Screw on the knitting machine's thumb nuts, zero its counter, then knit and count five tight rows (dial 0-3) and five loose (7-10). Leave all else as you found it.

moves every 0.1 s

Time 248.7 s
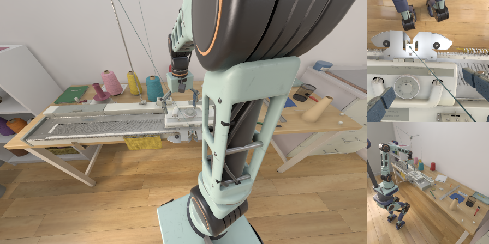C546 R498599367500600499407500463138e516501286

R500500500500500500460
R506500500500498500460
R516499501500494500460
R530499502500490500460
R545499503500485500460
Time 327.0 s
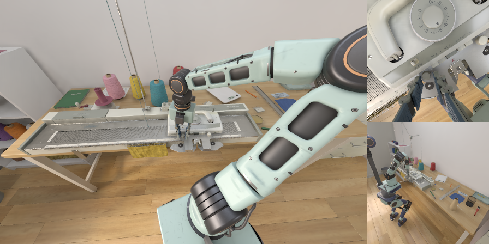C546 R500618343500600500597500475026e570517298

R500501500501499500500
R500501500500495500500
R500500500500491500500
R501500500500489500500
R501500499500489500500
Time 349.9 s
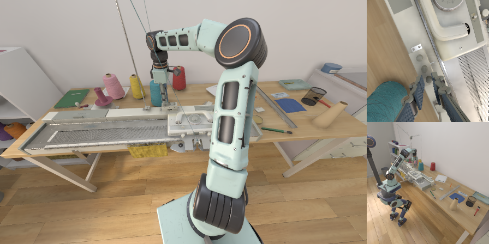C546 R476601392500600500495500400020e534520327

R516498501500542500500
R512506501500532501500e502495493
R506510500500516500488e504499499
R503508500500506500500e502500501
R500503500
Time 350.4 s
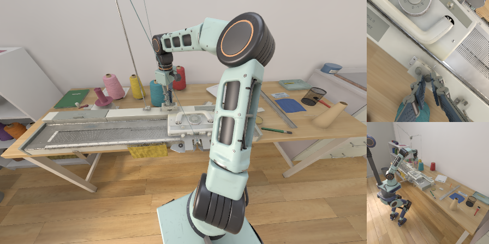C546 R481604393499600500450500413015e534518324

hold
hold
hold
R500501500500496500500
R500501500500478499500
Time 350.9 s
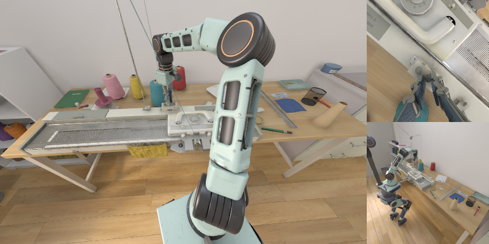C546 R481604393499600500456500410014e534518324

R500501500500458499500
R500501500500449499500e513510508
R500501500500447500500
R500501500500447500500
R500501499500451500500
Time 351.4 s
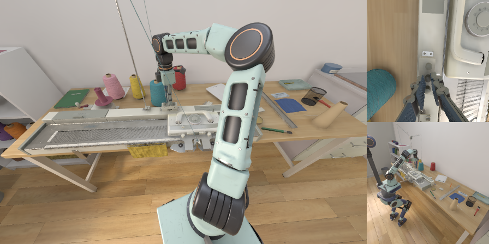C546 R481603393500600501547501412014e540523328

R500501499499469500500
R500501499499489500510
R500501499500498500505
hold
hold
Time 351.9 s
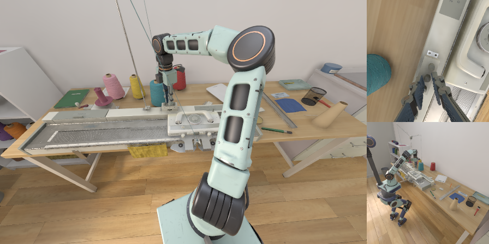C546 R481604393499600501562501422020e542524329

hold
hold
R500500500500522500500e496498499
R500500500500544500500
R499500500500550500500
R500499500500551501500
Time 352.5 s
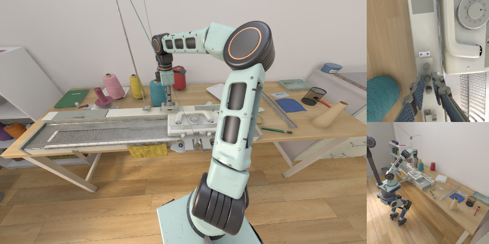C546 R481604393500600500515500401020e538521327

R500499500500552501500
R500500499500549501500e490492493
R499500500500530500500
R501500500500511500500
hold
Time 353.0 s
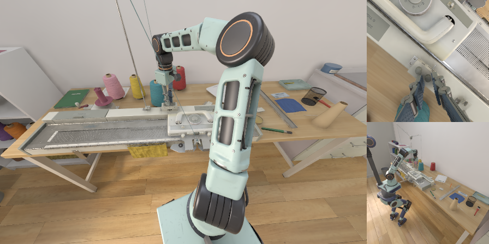C546 R481604393500600500450500413020e534518323

hold
hold
R500500500500499500488
hold
hold
hold
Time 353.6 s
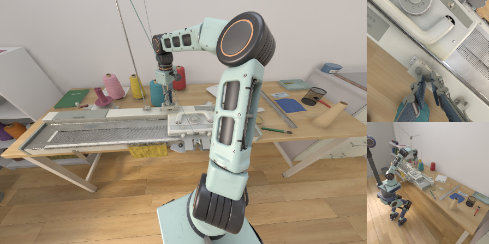C546 R481604393499600500451500413015e534518323

hold
hold
R500500500500489500500
R500500500500468499500
R500500500500453499500e512509509
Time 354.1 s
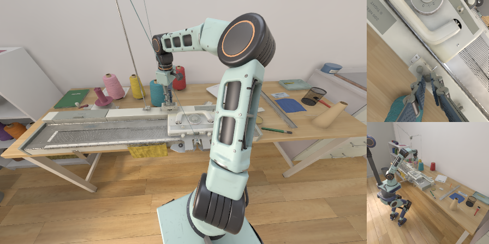C546 R481604393500600500472500404014e535519324

R500501500500448499500
R500501500500448500500
R500501500500449500500
R500501499500459500500e510510508
R500501499500481500500
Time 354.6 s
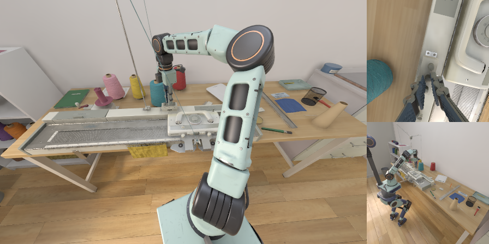C546 R481604393499600501554501416014e541524329

R500501499500495500510
R500501499500500500506
hold
hold
R502497500
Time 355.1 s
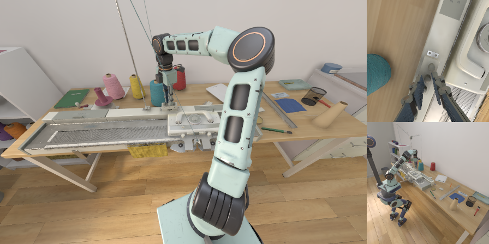C546 R481604393499600501563501422020e542525329

R504491500
R510491501
R518497501
R519504501
R510508501
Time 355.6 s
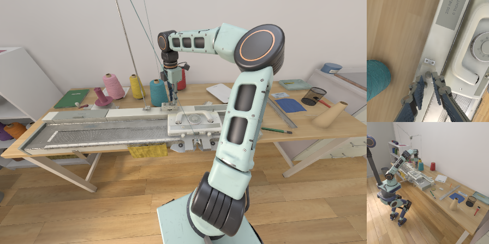C546 R487602393499600501562501422020e545523327

R502508501
hold
hold
R500500500499500500487
hold
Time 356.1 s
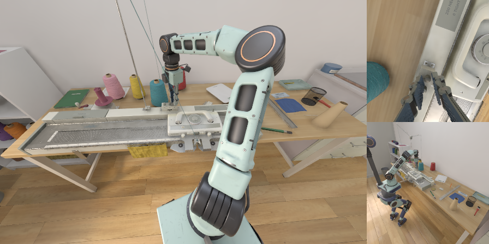C546 R488604393499600500562501422020e546524327

hold
hold
hold
hold
R500500499500504499500
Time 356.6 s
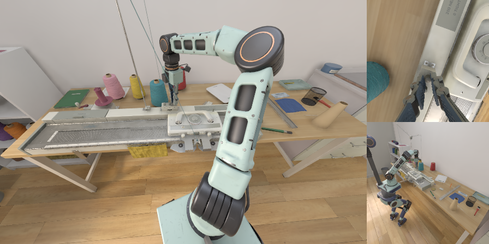C546 R488604393499600500562500422014e546524327

R500500499500522500500
R500500499500541500500e492491493
R500500499500551500500
R500500499500553500500
R500499499500552500500
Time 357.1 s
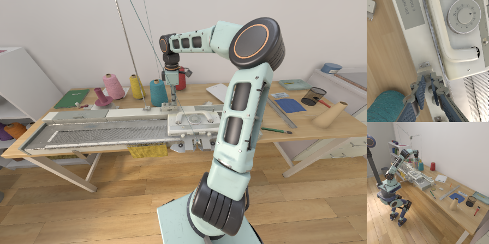C546 R488604393499600500495500400014e540519324

R500499500500549500500e489492492
R500499500500530500500
R500499500500510500510
R500499500500501500505
R500500500500500500500
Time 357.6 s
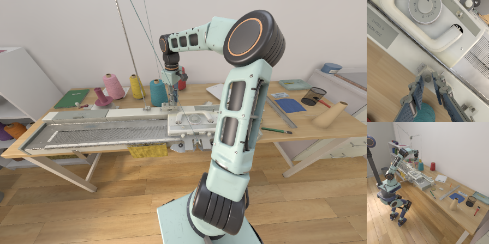C546 R488604393500600500451500413024e537517322

hold
hold
hold
R500500500500478500500
R500500500500456499500
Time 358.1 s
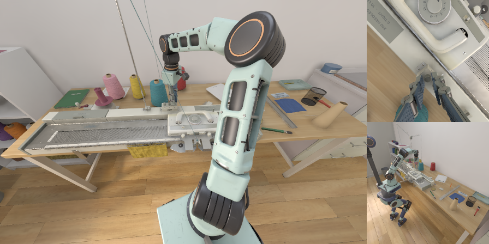C546 R488604393500600500472500404020e538518322

R501501500500448499500e514511509
R500500500500449500500
R501500501500449500500
R500500500500452499500
R499501500500470499500
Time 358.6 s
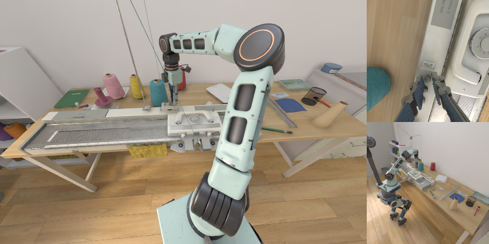C546 R488603393500600501559501419020e545523326

hold
hold
R500500500500500500500
R500500500500500500488
hold
hold
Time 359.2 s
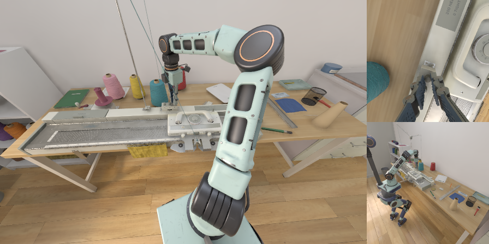C546 R488604393500600501562501422015e545523327

hold
hold
hold
R501499499500512500500e500500500
R501499499500533501500
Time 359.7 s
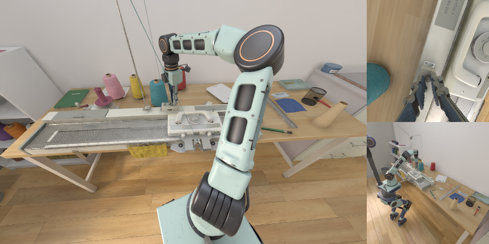C546 R488604393500600501556501417014e545523327

R501499499500547501500
R501499499500552501500
R500499500500552500500
R500499500500553500500e487491493
R500499500500541500500
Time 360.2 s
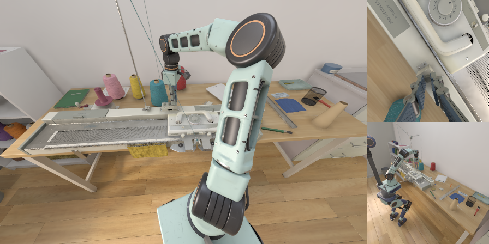C546 R488604393500600500466500406014e538518322

R501499500500519500500
R501499500500505500510
R501499500500500500506
hold
R499500500
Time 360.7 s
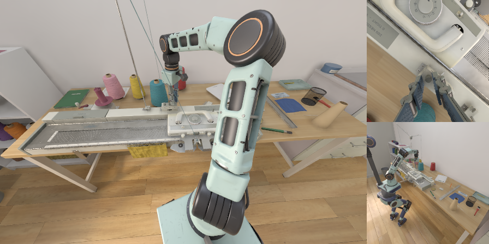C546 R488604393500600500451500413020e537517322

R499500500500500500500
hold
hold
hold
R500493499501501501540
R500488496503504503540
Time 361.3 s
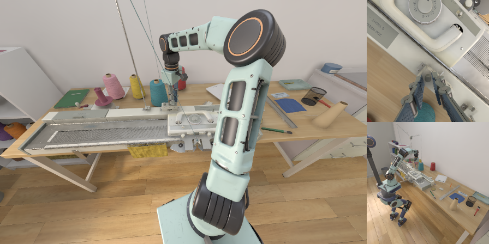C546 R488603393499600501450500413022e537517321

R500491490508510509540
R500499485512516515540
R501502482514519517540
R500504483514518516529
R501504487511514513500e491484454
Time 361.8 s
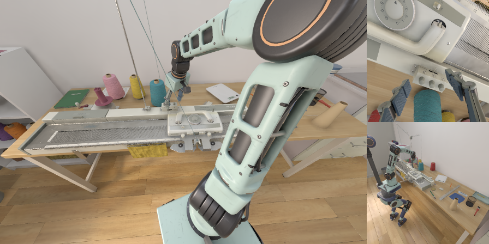C546 R488601386479594525428502431087e538504294

R501503492507510509500
R501501498
R500500499
hold
hold
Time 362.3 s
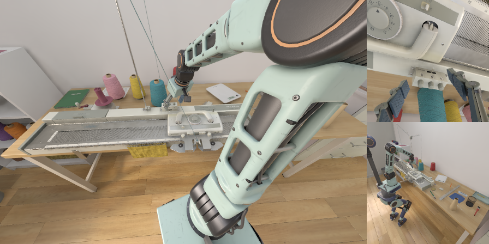C546 R488602384474591533422500438087e536501286

R509499499497502498460
R519498498493504496460
R531496497489506493460
R541496497486509491460
R549499496485514491460
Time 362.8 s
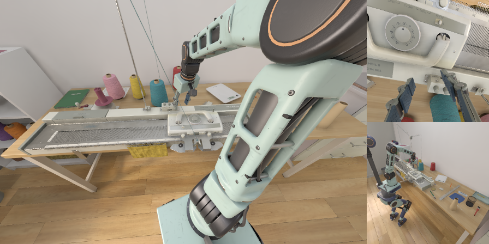C546 R501600382485597520416499445054e538502290

R553502495486519492460
R551504495490522495460
R546506496492522497500
R540506496494520497500
R531505497495516498500
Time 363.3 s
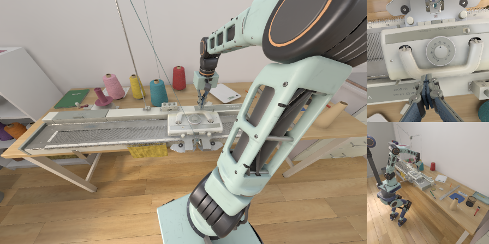C546 R526603380498600504402499480000e542505295

R521503498497511498500
R514502499498507499500e507503503
R507501499
hold
hold
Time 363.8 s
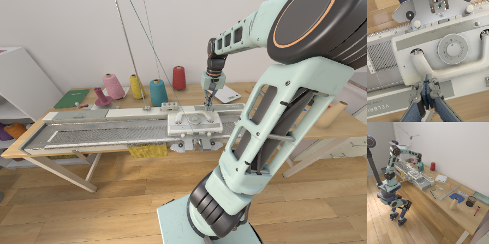C546 R534604380499600500400499492000e544506296

hold
hold
Re505502502
R499501500e515505503
Re525509503
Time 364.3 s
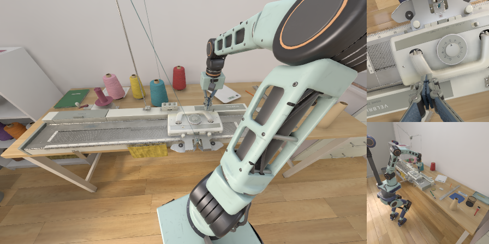C546 R533604380500600500400500492000e547506297

R501501500e528511504
R501500500500500500500e529513505
Re530515506
R500501500e531518507
Re541525510
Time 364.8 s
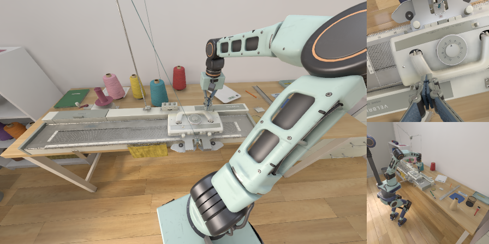C546 R533604380500600501400500492000e562513299

Re537526511
Re531527512
Re538537516
Re541539517
Re540538516
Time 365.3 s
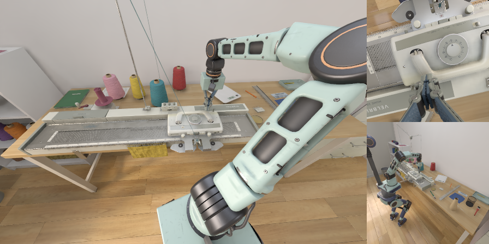C546 R533604379500600500400500492000e568517300

Re571583536
R504501502500501500500e545561526
Re534552524
hold
hold
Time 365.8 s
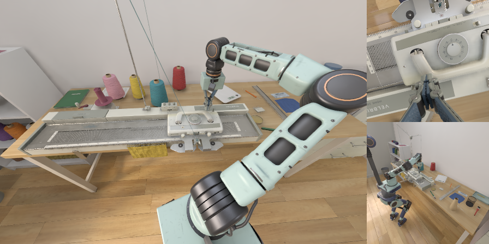C546 R533604380500600500400500492000e586539309

hold
R510500502
R521501503
R527506504
R526511506e510511496
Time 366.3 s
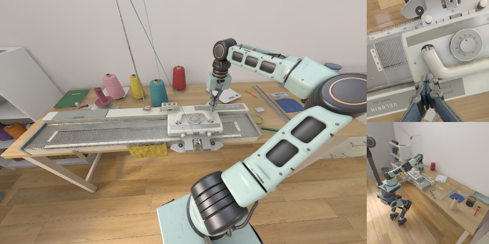C546 R542606381500600500400500492000e589540307

R516513507e507511502
R505511509e501507507
R498507512e496504511
R498503514e495503512
R498502516e495503512
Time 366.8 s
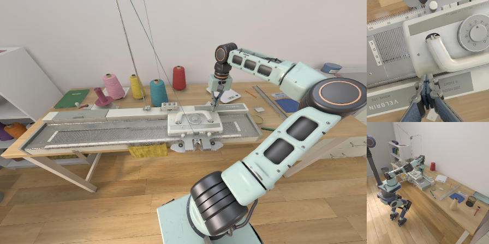C546 R544610386500600500400500492000e589544311

R499502514
R499504510
R499507506
R499508505
R500508504
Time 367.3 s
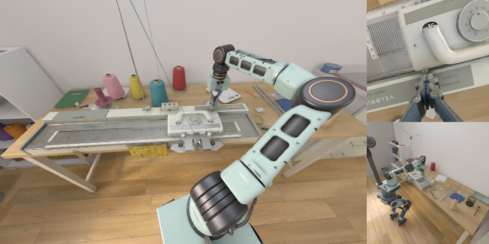C546 R544613391500600500400500492000e588546315

hold
R500502501
hold
hold
R500491501
R498481499500501500540
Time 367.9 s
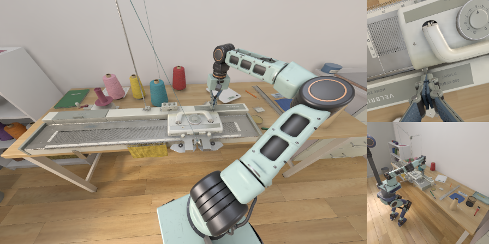C546 R544612392500600500400500492000e587546315

R486477487500508500540e495487493
R473482476500517500540e494482489
R462489466500524500540e491476485
R456496461500527500540e488473484
R458500463500526500540e487475486
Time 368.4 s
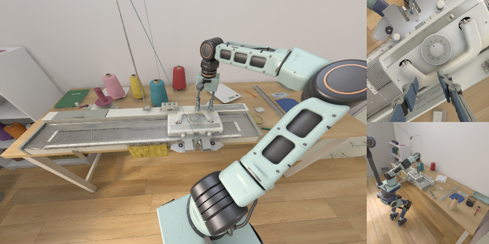C546 R528604378500600501403500525046e583534309

R464502468500523501533e487479489
R474508477499516501500
R484514486499510501500
R493516494
R498514498500501501482
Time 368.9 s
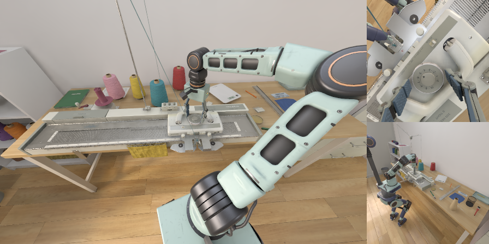C546 R516610367500600500414500551079e578527306

R500508501
R500503501
hold
hold
hold
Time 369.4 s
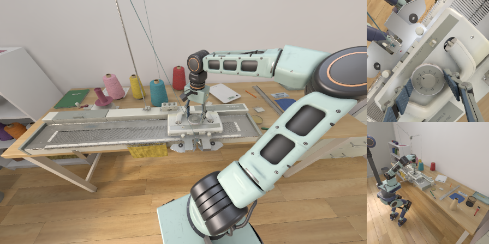C546 R516611367500600500414500551071e578528306

R499501501500496500500
R499501501500477500500e509514507
R499501501499457500500
R499501501499448500500e516528516
R499501501499446500500
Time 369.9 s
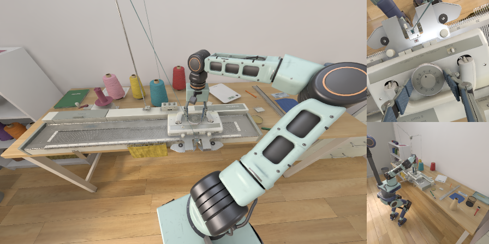C546 R516611367500600500400500491071e583536310

R499501501499445500500e511527516
R498501501500448500500
R498501501500468500500e505517509
R498501501500487500510
R498501501500498500508
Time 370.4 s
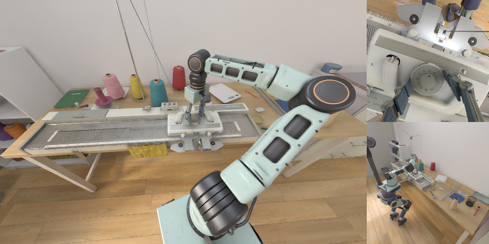C546 R516611367500600500423500436077e587545316

hold
hold
hold
hold
hold
hold
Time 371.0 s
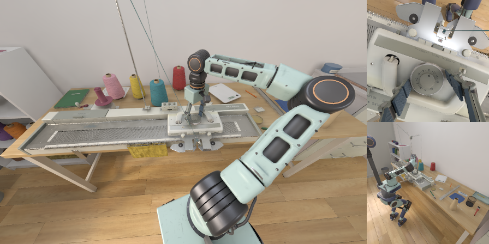C546 R516611367500600500423500436079e587545316

R501491500
R504483500500502500469
R519485503500510500500e506495487
R535491506500518500500e513498480
R541496507500521500500e514498477
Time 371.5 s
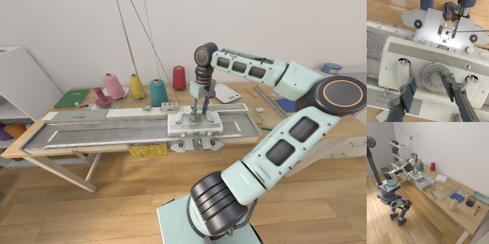C546 R524605368500600500415500448049e589544310

R538499505500521500500e511499479
R527507504500515500500
R516513503500508499500
R506514502
R502512500500501499467
